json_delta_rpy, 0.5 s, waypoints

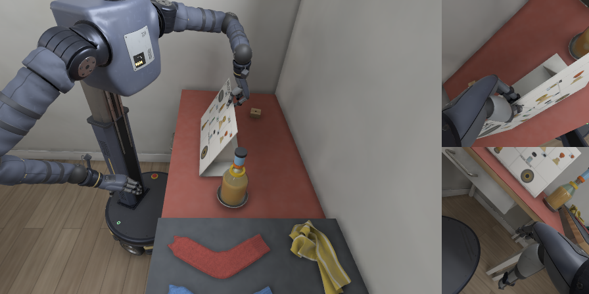R 100 -224 722, 14 11 -98, 78 59 18, 96, tips 15 -12 123, 21 105 124, 4 106 126, -13 107 121, -28 104 102. L 406 189 1018, -52 -22 -83, -76 -32 57, 0, tips 15 -39 124, 23 -51 126, 6 -51 125, -10 -43 56, -22 -42 51. Base. Camera 623 -650 1572, -20 70 -69, 93 35 8

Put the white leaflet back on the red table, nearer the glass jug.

{"right": {"position": {"x": -0.3, "y": -0.3, "z": -0.1}, "thumb": {"thumb_x": 0.1, "thumb_y": 0.2, "thumb_z": -0.1}, "middle": {"middle_x": 0.0, "middle_y": -0.2, "middle_z": -0.6}, "ring": {"ring_x": -0.1, "ring_y": 0.2, "ring_z": 0.0}, "little": {"little_x": 0.0, "little_y": 0.0, "little_z": 0.1}}, "left": {"position": {"x": -3.9, "y": -2.1, "z": -0.3}, "rotation": {"roll": -0.1, "pitch": 0.3, "yaw": 0.0}, "thumb": {"thumb_x": 6.2, "thumb_y": -38.2, "thumb_z": -22.8}, "index": {"index_x": -5.0, "index_y": 20.2, "index_z": -10.1}, "middle": {"middle_x": -1.6, "middle_y": 19.2, "middle_z": -12.0}, "ring": {"ring_x": -0.1, "ring_y": -0.2, "ring_z": -0.1}, "little": {"little_x": 0.4, "little_y": 0.0, "little_z": -0.1}}}
